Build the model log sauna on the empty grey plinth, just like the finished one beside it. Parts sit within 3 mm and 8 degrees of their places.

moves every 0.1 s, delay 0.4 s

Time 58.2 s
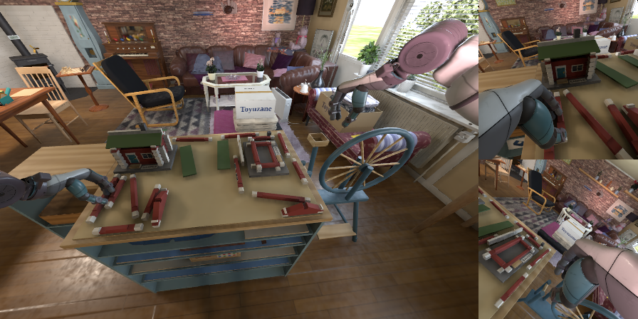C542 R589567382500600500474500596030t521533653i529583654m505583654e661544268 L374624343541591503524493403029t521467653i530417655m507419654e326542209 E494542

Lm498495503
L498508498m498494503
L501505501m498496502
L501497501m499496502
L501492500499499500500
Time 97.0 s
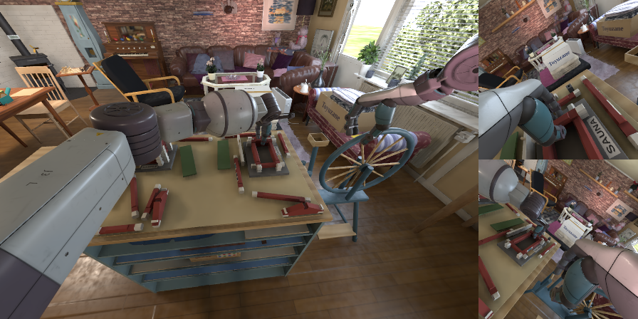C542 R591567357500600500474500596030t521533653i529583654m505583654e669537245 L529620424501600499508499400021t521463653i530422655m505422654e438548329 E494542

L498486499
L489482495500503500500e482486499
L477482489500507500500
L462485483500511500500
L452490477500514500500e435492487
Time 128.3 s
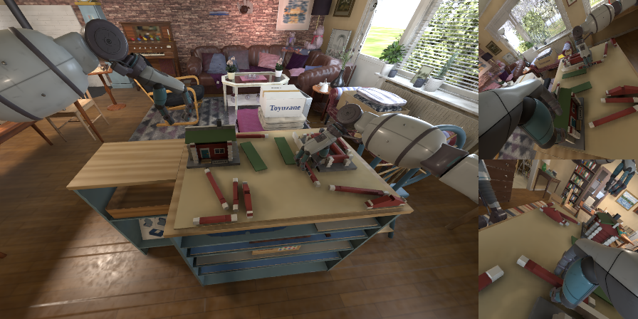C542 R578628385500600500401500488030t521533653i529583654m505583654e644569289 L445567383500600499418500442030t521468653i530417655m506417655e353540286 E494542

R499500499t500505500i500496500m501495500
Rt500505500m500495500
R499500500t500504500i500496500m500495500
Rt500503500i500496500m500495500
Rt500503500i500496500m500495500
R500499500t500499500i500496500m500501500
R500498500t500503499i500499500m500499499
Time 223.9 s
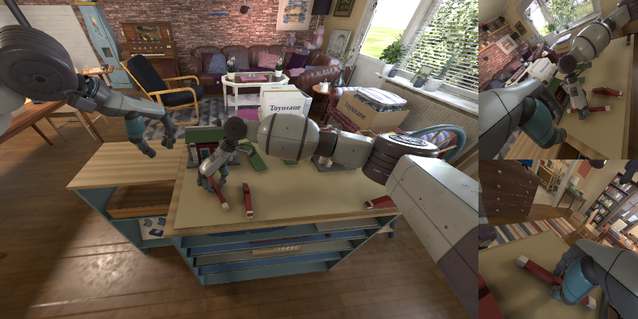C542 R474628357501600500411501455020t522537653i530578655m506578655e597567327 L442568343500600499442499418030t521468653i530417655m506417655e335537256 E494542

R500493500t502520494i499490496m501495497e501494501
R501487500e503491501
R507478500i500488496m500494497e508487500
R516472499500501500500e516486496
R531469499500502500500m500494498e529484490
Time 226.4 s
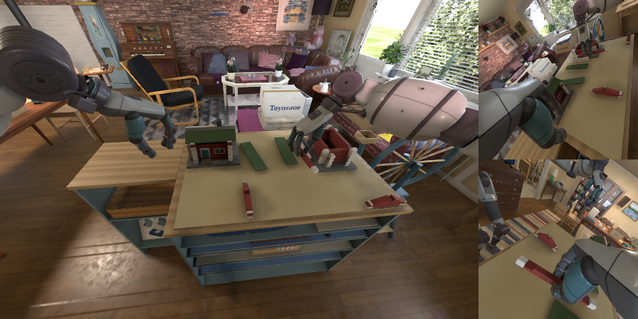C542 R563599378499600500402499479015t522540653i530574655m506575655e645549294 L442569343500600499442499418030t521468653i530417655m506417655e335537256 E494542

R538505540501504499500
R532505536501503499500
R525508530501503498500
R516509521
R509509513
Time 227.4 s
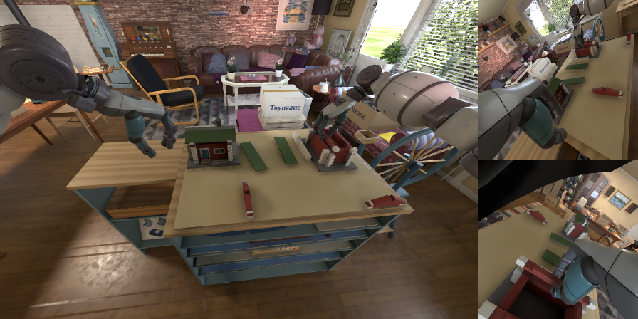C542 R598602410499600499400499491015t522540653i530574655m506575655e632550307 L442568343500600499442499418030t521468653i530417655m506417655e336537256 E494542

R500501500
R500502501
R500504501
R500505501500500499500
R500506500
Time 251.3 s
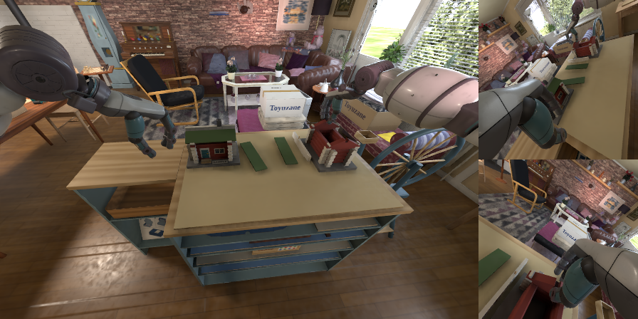C542 R607593432500600501491499600030t521532653i530583655m505584655e643547296 L442569343500600499442499418030t521468653i530417655m506417655e336537256 E494542

R489490496500489500500t500491500i500510500m500509500
R482492494500483500500t500489500i500510500m500510500
R475495492500476500500t500489500i500510500m500511500e497498504
R470500491499472500500t500489500i500510500m500510500
R467504490499469500500
R465508490499468500500
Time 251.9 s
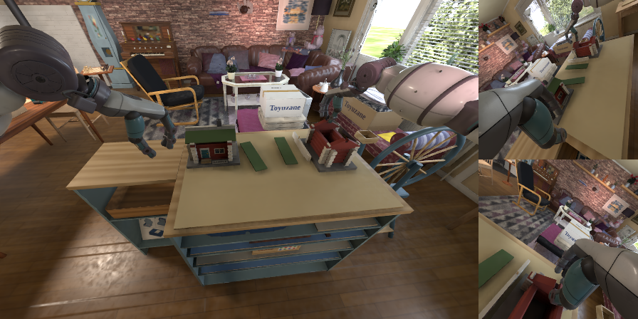C542 R605590431500600501483499599043t521527653i530590655m506590655e643546296 L442569343500600499442499418030t521468653i530417655m506417655e335537256 E494542

R466511489499468500500
R465513489499468501500
R466516489499468501500
R465520490499467500500e475510521
R465525490499467500500e472511522
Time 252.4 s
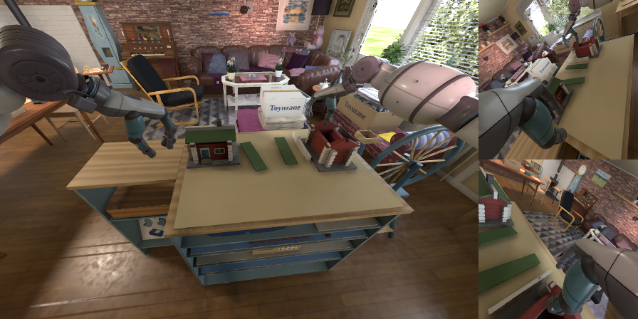C542 R588591426500600501434500575070t521513653i530603655m506603655e638549302 L442568343500600499442499418030t521468653i530417655m506417655e336537256 E494542

R465530490499468500500e470512522
R468537490499471500500
R472540491499474499500
R480540493499481499500
R488535496499488500500
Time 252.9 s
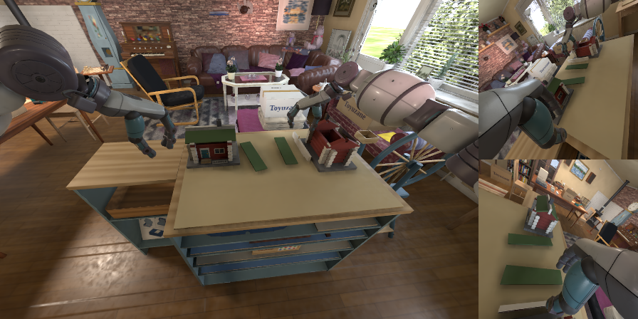C542 R570601421500600500404500527070t521513653i530603655m506603655e626556312 L442568343500600499442499418030t521468653i530417655m506417655e336537256 E494542

R495526498500495500500
R498517499500498500500
R499507499
hold
hold
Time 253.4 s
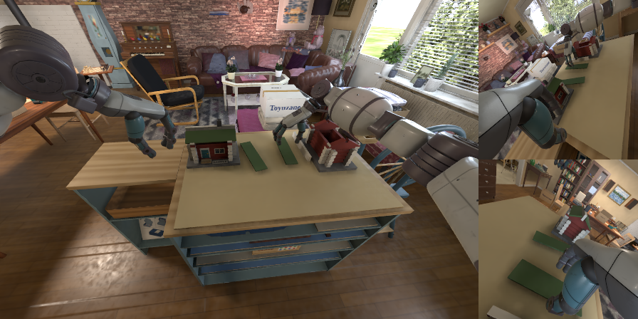C542 R560618417500600500400500493070t521513653i530603655m506603655e616563318 L442569343500600499442499418030t521468653i530417655m506417655e336537256 E494542

hold
R501503501
R501505501
R500509500e500500500
R500510500
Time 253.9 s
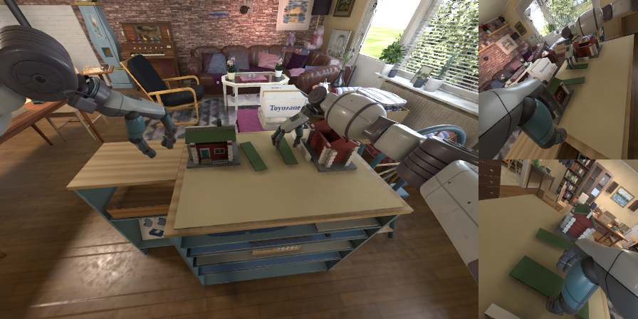C542 R559623417500600500400500491070t521513653i530603655m506603655e615565318 L442569343500600499442499418030t521468653i530417655m506417655e336537256 E494542

R501510500
R500508500
R500506500
R500503500
hold
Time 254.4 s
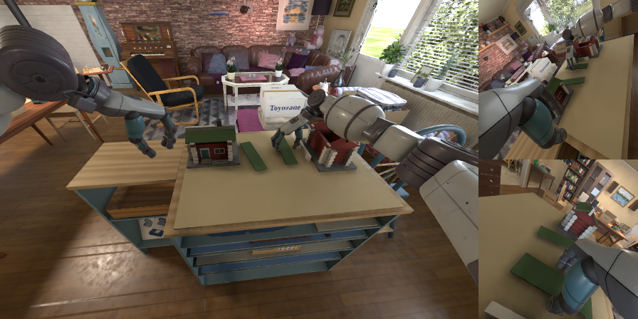C542 R560627417500600500400500491070t521513653i530603655m506603655e614566318 L442568343500600499442499418030t521468653i530417655m506417655e336537256 E494542

hold
R499500500t500506500i500497500m500496500
Rt500507500i500495500m500495500
Rt500506500m500494500
R499500500t500504500i500495500m500494500
Rt500503500i500495500m500494500
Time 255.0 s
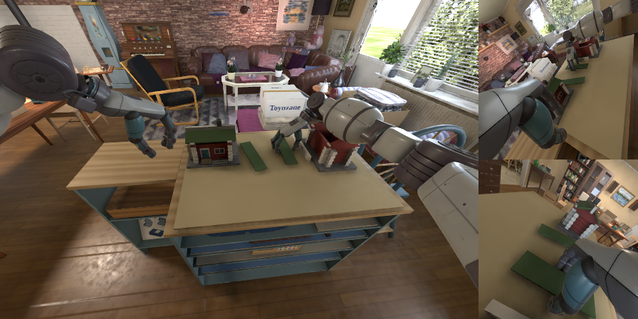C542 R559629417500600500400500492068t521514653i530603655m506602655e614567318 L442568343500600499442499418030t521468653i530417655m506417655e336537256 E494542

Rt500499500i500495500m500499500
Rt500502499i500498499m500498499
R501499500t501510499i500495499m500497499
Rt501518498i500492499m500495499
R500497500t501519498i500490499m500494499
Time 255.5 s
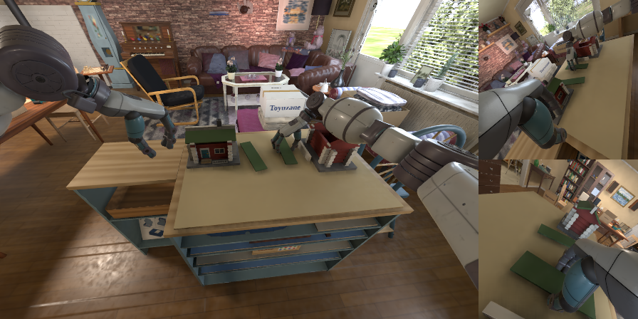C542 R559629417500600500400500491057t521518654i530596655m506596655e614567318 L442568343500600499442499418030t521468653i530417655m506417655e336537256 E494542

R499496500t501518497i500488498m500492498
R500493500t501518497
R500490500
R500488500
R500489500
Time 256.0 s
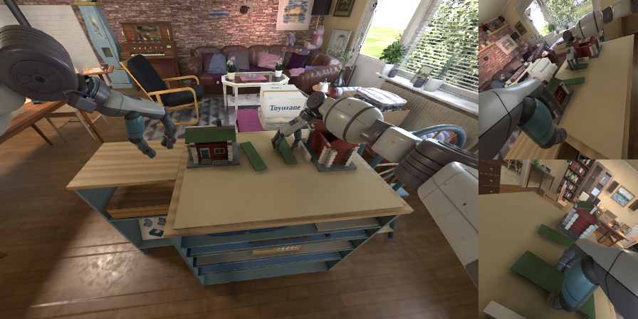C542 R559628417500600500400500491054t522520653i530595655m506595655e614566318 L442568343500600499442499418030t521468653i530417655m506417655e335537256 E494542

R500492500
R500495500
hold
hold
hold
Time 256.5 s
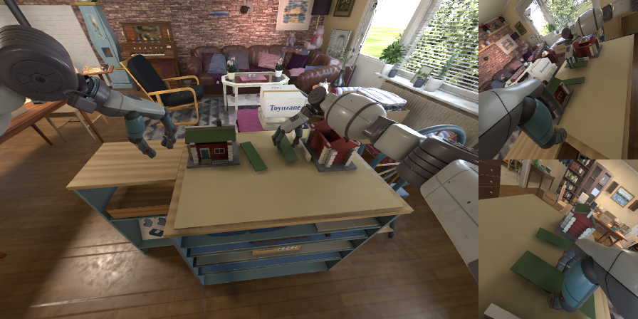C542 R559623417500600500400500492054t522520653i530595654m506595654e615565318 L442568343500600499442499418030t521468653i530417655m506417655e336537256 E494542

R500494500
R501486501500501500500
R503474501500505499500e509486497
R506465499500510498500e517482493
R513457499500519497500e527479485
R519456499500527496500e532479481
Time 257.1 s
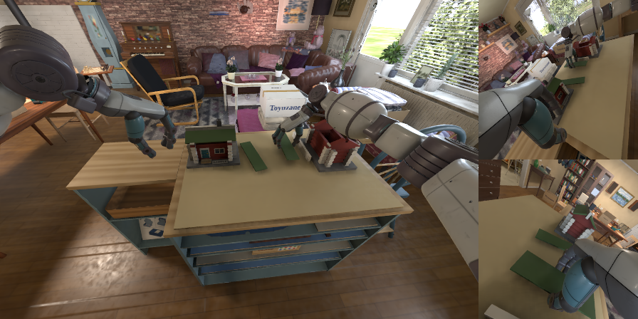C542 R559621417500600500400500492054t522520653i530595654m506595654e615564318 L442568343500600499442499418030t521468653i530417655m506417655e335537256 E494542

R523460499499532496500e532478479
R522467499499533496500
R522474500498534496500
R522478500497534496500
R523481500497534496500
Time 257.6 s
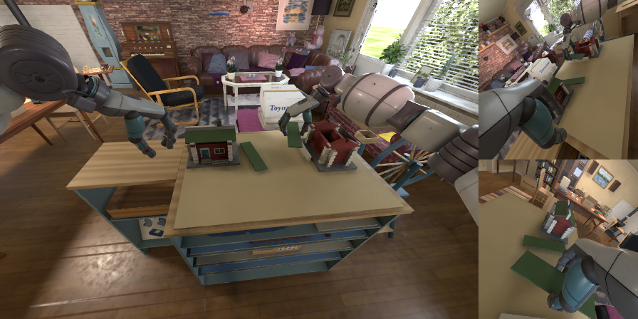C542 R565601417506600499403506522054t522520653i530595654m506595654e625555313 L442568343500600499442500418030t521468653i530417655m506417655e335537256 E494542

R524483500497533496500e514483488
R524486500497533497500e511484491
R524486501496534497500e508486492
R523489500495534498500e505488495
R524489501495534498500
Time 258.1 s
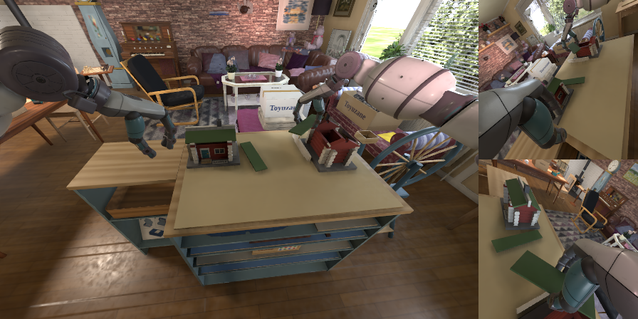C542 R578589417509599488438515577054t522520653i530595654m506595654e637545303 L442569343500600499442499418030t521468653i530417655m506417655e335537256 E494542

R525492500495533499500
R524492500495533499500
R525494500495533500500
R524495500495534500500t500518497
R525497500495534501500e498493502
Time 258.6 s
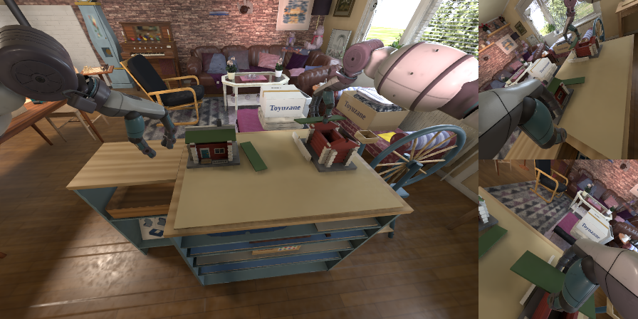C542 R591583416501597476492524597054t522520653i530595654m506595654e640539301 L442569343500600499442499418030t521468653i530417655m506417655e336537256 E494542

R525498499495533501500
R526499498495533502500
R525502498496533503500
R526503498496534503500
R526506498496534503500e500499499
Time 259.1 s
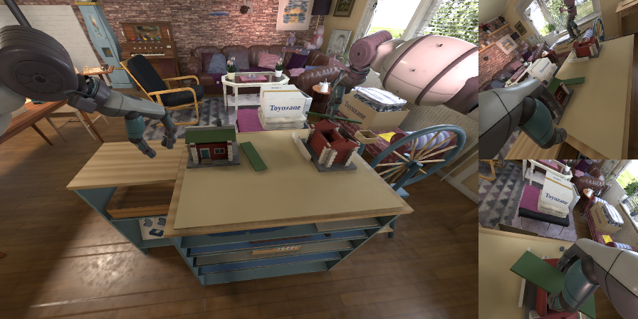C542 R602581416485595472542532585054t521520653i530595654m506595654e639537301 L442569343500600499442499418030t521468653i530417655m506417655e336537256 E494542

R525509497497533504500
R524512497498532504500
R521517497498528504500
R517522498498523503500
R511521499499515502500
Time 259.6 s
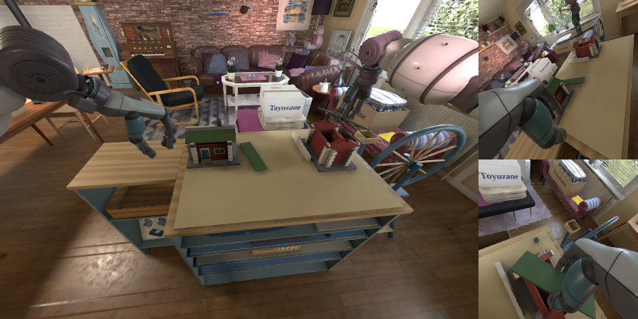C542 R614582415464591481580541544054t521520653i530595654m506595654e639537301 L442569343500600499442499418030t521468653i530417655m506417655e335537256 E494542

R505517499500507500500
R501509499
hold
R500499500500500500500
hold
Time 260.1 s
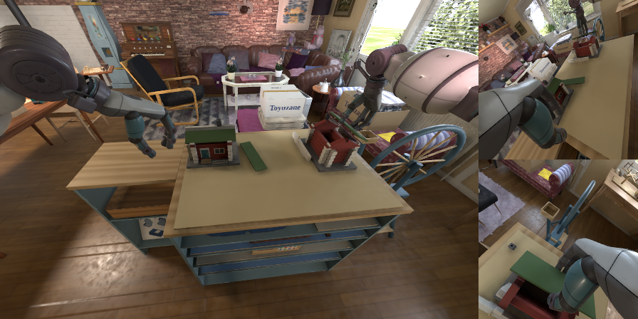C542 R622591414454589496588547509054t521520653i530595654m506595654e640540300 L442568343500600499442499418030t521468653i530417655m506417655e335537256 E494542

hold
R499501500
R497502500500500501500
R497503500
R497504499
R497505499
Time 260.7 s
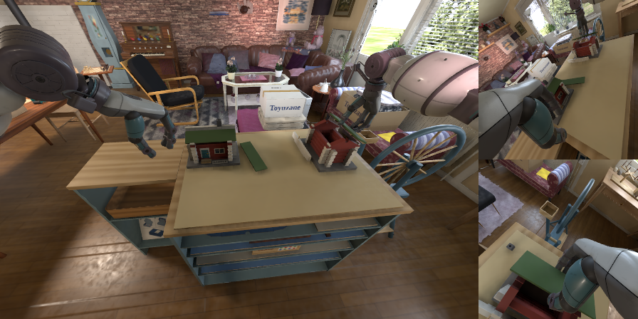C542 R622592414454589496588546508054t521520653i530595654m506595654e641541300 L442568343500600499442499418030t521468653i530417655m506417655e336537256 E494542

R496506500
R497506500
R497505500e500499500
R498505499e501498499
R499503500
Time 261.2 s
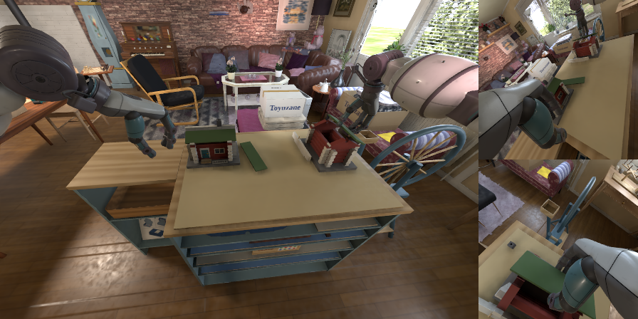C542 R621594414453588496588547508054t521520653i530595654m506595654e641542299 L442569343500600499442499418030t521468653i530417655m506417655e336537256 E494542

hold
R501499500
hold
hold
hold
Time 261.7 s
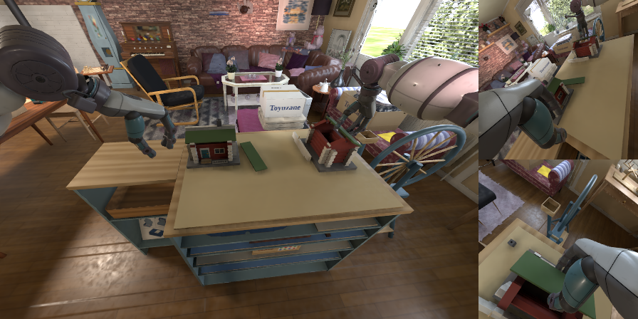C542 R620597414453588496588547508054t521520653i530594654m506595654e641542299 L442569343500600499442499418030t521468653i530417655m506417655e336537256 E494542

Rt500509499i500494499m500496499
Rt501500500i500499500m500499500
Rt500499500i500501500m500501500
Ri500501500
Rt499500500i500501500m500501500
Ri500501500m500501500
Rt500496500i500505500m500506500
Rt500494500i500507500m500507500
Rt501495500i500505500
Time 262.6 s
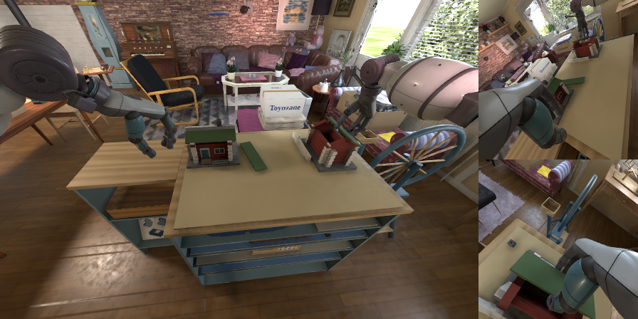C542 R620597414453588496588547508058t521518653i530596654m506596655e641542299 L442568343500600499442499418030t521468653i530417655m506417655e335537256 E494542

Rt501498500m500502500
hold
hold
R502498500
R504492501
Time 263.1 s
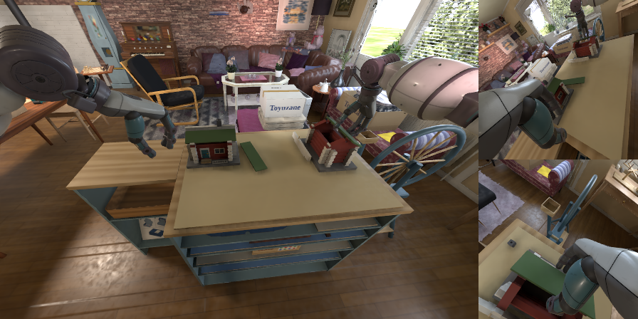C542 R620597414453588496588547508069t521513653i530603654m506603655e641542299 L442568343500600499442499418030t521468653i530417655m506417655e336537256 E494542

R503484501500497500500
R497475500500492499500
R488473499500484497500
R477476499501476496500
R470482499502470496500e498491503
R467488498502468496500e499493501
R467491498502468496500e499494501
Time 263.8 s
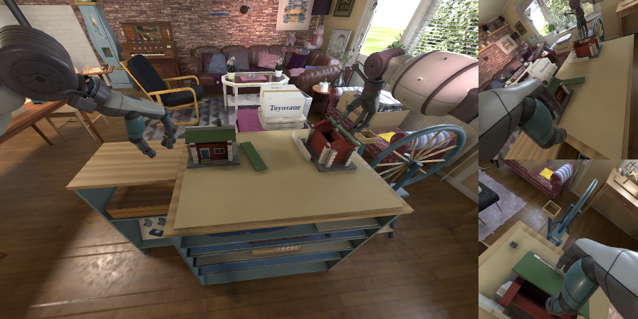C542 R620589413455589493588546515070t522512653i530603654m506603655e640539300 L442568343500600499442499418030t521468653i530417655m506417655e335537256 E494542

R466495497503468497500
R466497497503468498500
R465498497503468498500
R465500496504468498500
R465501496504468499500
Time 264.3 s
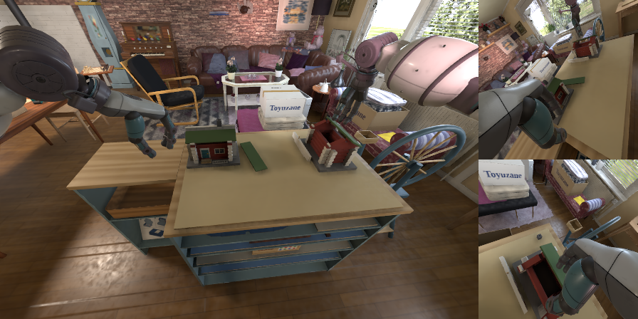C542 R605582412471592475571538560070t522512653i530603654m506603655e640536301 L442568343500600499442499418030t521468653i530417655m506417655e336537256 E494542

R466502496504468500500e501502498
R465503496504468500500e500501499
R465504495505468500500
R465506495505468501500
R466507495504468502500
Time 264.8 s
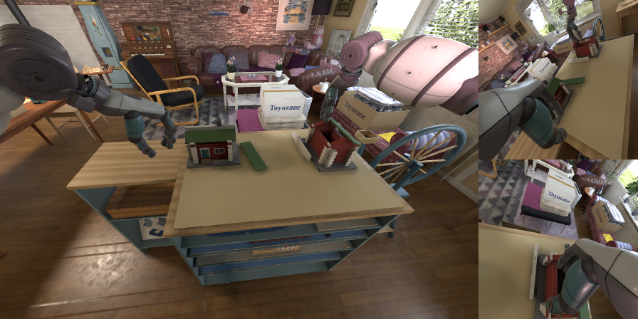C542 R588581410491595470527531591070t522512653i530603654m506603655e639538301 L442568343500600499442499418030t521468653i530417655m506417655e336537256 E494542

R466508495504468502500
R466508495504468503500e495507505
R465509495504468503500e493507507
R465510495504468504500e491508509
R466513495503468504500
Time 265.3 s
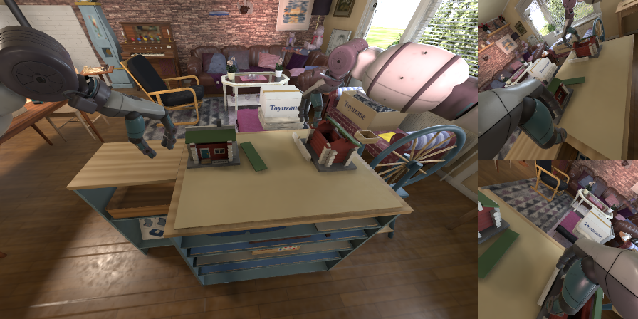C542 R573584409506597477478524594070t522512653i530603654m506603655e638540302 L442569343500600499442499418030t521468653i530417655m506417655e336537256 E494542

R466514496502468504500
R466516496502468505500
R466517496502468505500
R466519495501468505500
R464522495501468505500e472516520
